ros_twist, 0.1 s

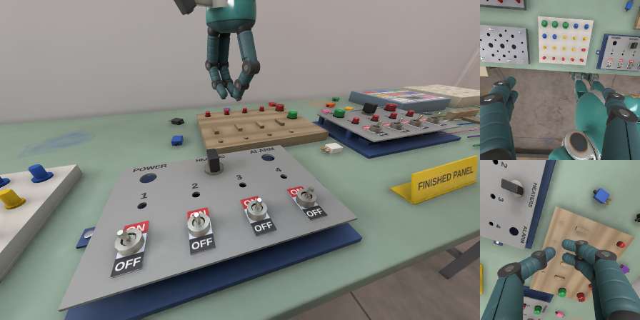R 511 -114 119, 0 0 -100, 92 39 0, 9, tips 0 -15 143, 12 11 145, -12 10 145. L 306 315 391, 0 0 -100, 0 -100 0, 126, tips 0 75 145, 12 -74 147, -12 -74 147. Base. Head -18 33. Camera 193 -27 183, 80 -26 -55, -30 -95 0

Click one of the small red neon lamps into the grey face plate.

right_twist: {linear: {x: 0.104, y: 0.016, z: -0.002}, angular: {x: 0.01, y: 0.05, z: -0.37}}
right_gripper: {position: 0.012}
right_thumb: {thumb_x: 0.000, thumb_y: -0.090, thumb_z: 0.048}
right_index: {index_x: 0.000, index_y: 0.098, index_z: 0.030}
right_middle: {middle_x: 0.000, middle_y: 0.098, middle_z: 0.030}
left_twist: {linear: {x: 0.000, y: 0.000, z: 0.000}, angular: {x: 0.00, y: 0.00, z: 0.00}}
left_gripper: {position: 0.126}
left_thumb: {thumb_x: 0.000, thumb_y: 0.000, thumb_z: 0.000}
left_index: {index_x: 0.000, index_y: 0.000, index_z: 0.000}
left_middle: {middle_x: 0.000, middle_y: 0.000, middle_z: 0.000}
cmd_vel: {linear: {x: 0.000, y: 0.000}, angular: {z: 0.00}}
head: {pan: 0.00, tilt: 0.00}
